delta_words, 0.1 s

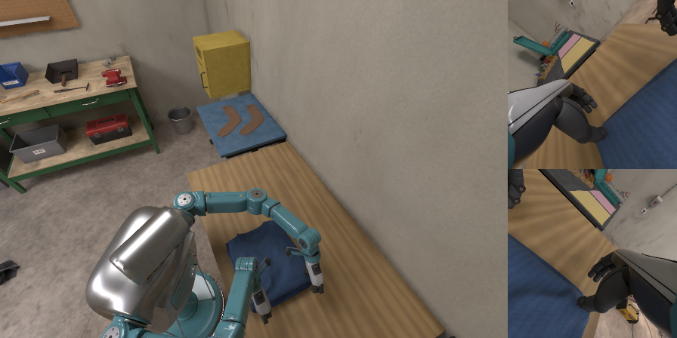R 13 1036 212, -3 100 6, 40 6 -91, 43, tips 15 17 124, 21 76 125, 4 76 125. L 214 1040 304, -3 100 6, -40 -7 92, 44, tips 15 -18 124, 21 -77 126, 4 -76 125. Base. Camera 1924, -1 75 67, 100 2 0

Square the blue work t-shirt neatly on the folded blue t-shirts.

R right 4 down 6 near 3 tipaway 0 open 1t500499500i500500500m500500500 L right 1 down 4 near 5 tipaway 0t500500500i500500500m500501500 B500500500
